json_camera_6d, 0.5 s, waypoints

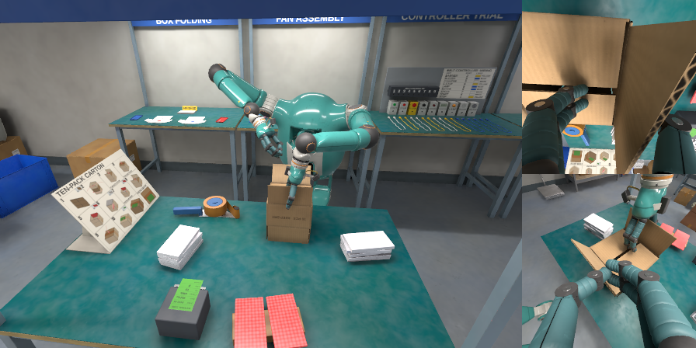R 76 -89 1159, 50 83 -25, -71 23 -67, 0, tips 0 -5 144, 12 4 146, -12 4 146. L 106 96 1033, -19 86 48, -12 46 -88, 59, tips 0 38 145, 12 -37 146, -12 -38 147. Base. Camera 765, -1 -89 -46
{"right": {"position": [0.076, -0.089, 1.159], "rotation": [0.495, -0.510, -0.703, -0.709, 0.231, -0.666], "gripper": 0.000, "thumb": [0.000, -0.005, 0.144], "index": [0.012, 0.004, 0.146], "middle": [-0.012, 0.004, 0.146]}, "left": {"position": [0.106, 0.096, 1.033], "rotation": [0.973, 0.230, -0.017, -0.124, 0.461, -0.879], "gripper": 0.059, "thumb": [0.000, 0.038, 0.145], "index": [0.012, -0.037, 0.146], "middle": [-0.012, -0.038, 0.147]}, "base": [0.000, 0.000, 0.000]}

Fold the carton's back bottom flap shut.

{"right": {"position": [0.104, -0.050, 1.234], "rotation": [0.676, -0.186, -0.713, -0.640, 0.331, -0.693], "gripper": 0.000, "thumb": [0.000, -0.004, 0.144], "index": [0.012, 0.003, 0.146], "middle": [-0.012, 0.004, 0.146]}, "left": {"position": [0.106, 0.099, 1.035], "rotation": [0.973, 0.230, -0.018, -0.125, 0.459, -0.879], "gripper": 0.059, "thumb": [0.000, 0.038, 0.145], "index": [0.012, -0.038, 0.146], "middle": [-0.012, -0.037, 0.147]}, "base": [0.000, 0.000, 0.000]}
